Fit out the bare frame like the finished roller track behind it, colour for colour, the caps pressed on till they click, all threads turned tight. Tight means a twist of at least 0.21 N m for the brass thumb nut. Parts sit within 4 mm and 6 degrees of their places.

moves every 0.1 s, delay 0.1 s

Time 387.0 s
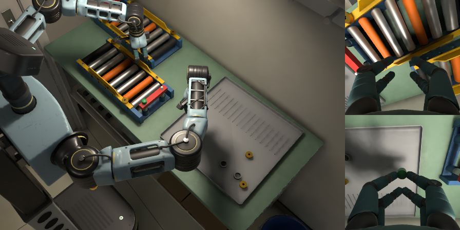C558 R520787440499600499429500570014t519484630i519514631m481505628r481493628e510722365 L467781501500600500470500595034t519525631i519475631m481476631r481525631e392709493

R443496583
R450497571
R463498552
R477499531
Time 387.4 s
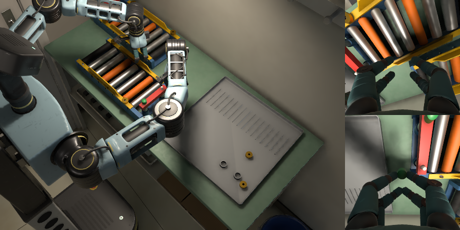C558 R502786467499600499429500570014t519484630i519514631m481505628r481493628e497723391 L467781502500600500470500595034t519525631i519475631m481476631r481525631e392709493

R489500515
hold
R499500500
hold
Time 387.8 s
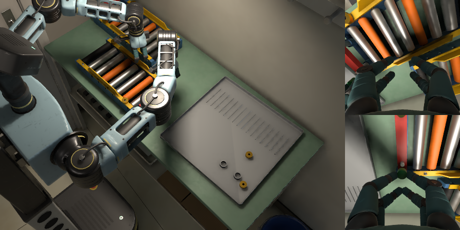C558 R497785476500600500429500570014t519484630i519514631m481505628r481493628e489724399 L466781502500600500470500595034t519525631i519475631m481476631r481525631e392709493

hold
hold
hold
R500499497
L500499498
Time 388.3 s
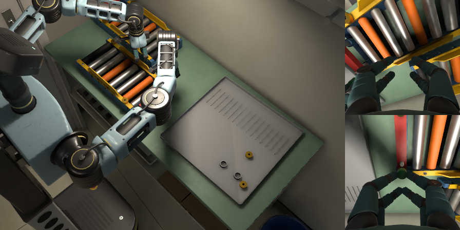C558 R497785476500600500429500570014t519484630i519514631m481505628r481493628e489724399 L467781502500600500470500595034t519525631i519475631m481476631r481525631e392709493

R501499497
hold
hold
R499500498
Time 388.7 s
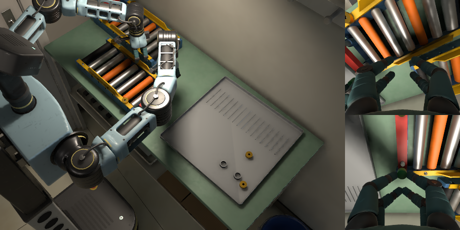C558 R497785475500600500429500570014t519484630i519514631m481505628r481493628e489724399 L467781501500600500470500595034t519525631i519475631m481476631r481525631e392709493

R499500498
hold
R498500497
R496500496
R494501494501500499500
R493501493e506496493
